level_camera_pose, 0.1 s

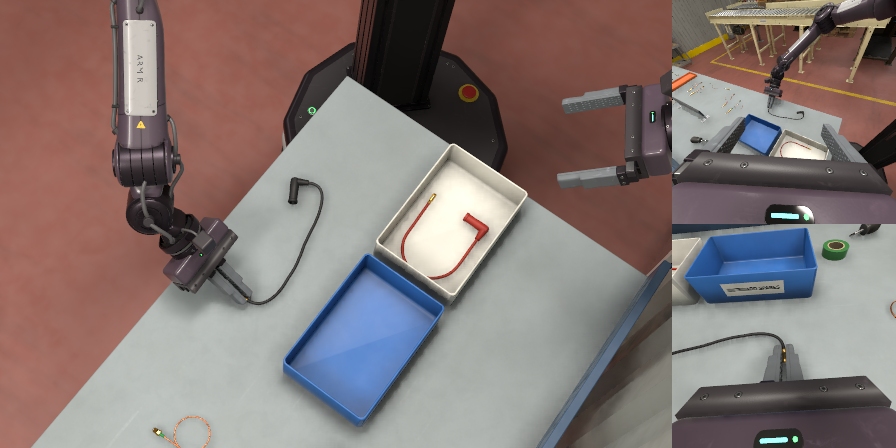R -56 1590 525, 63 65 -42, -55 0 -83, 5. L 367 1196 604, -86 50 6, 18 18 97, 110. Camera 1610, 5 93 38, 100 -6 0
R486897381563565458445500417005 L592799401414550506518518597110

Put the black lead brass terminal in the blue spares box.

R486890381563565458445500417000
